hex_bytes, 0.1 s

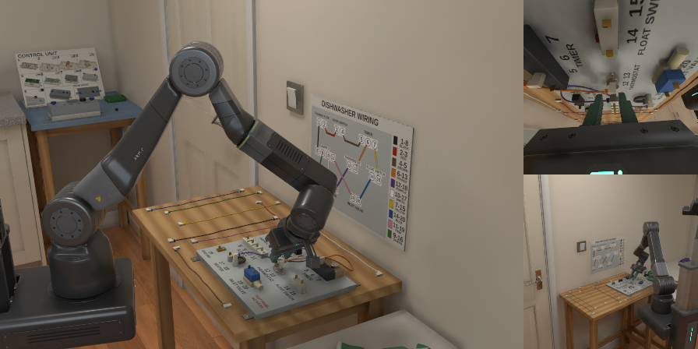R 35 669 1295, -28 77 57, -88 3 -47, 26. Base. Camera 723, 0 34 94, 100 1 0

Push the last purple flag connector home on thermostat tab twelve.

7CF8077ED7ED957811C3D800800800
